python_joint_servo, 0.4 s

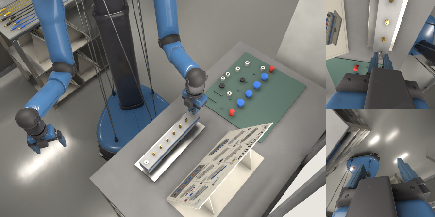R joints 24 9 105 0 -114 -24, 445 -378 135, 0 0 -100, 0 -100 0, 94. L joints 3 4 110 0 -114 -61, 445 234 127, 0 0 -100, -85 -53 0, 17. Torso joints 733. Base. Camera 1078 -38 1207, -53 12 -84, 27 96 -4
right.servo_j([0.419, 0.156, 1.828, 0.002, -1.983, -0.418])
right.gripper.move(0.094)
left.servo_j([0.049, 0.062, 1.919, -0.002, -1.983, -1.062])
left.gripper.move(0.017)
torso.move(0.733)
base.move(0.000, 0.000, 0.000)

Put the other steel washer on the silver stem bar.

left.servo_j([0.049, 0.059, 1.907, -0.001, -1.966, -1.062])
left.gripper.move(0.014)
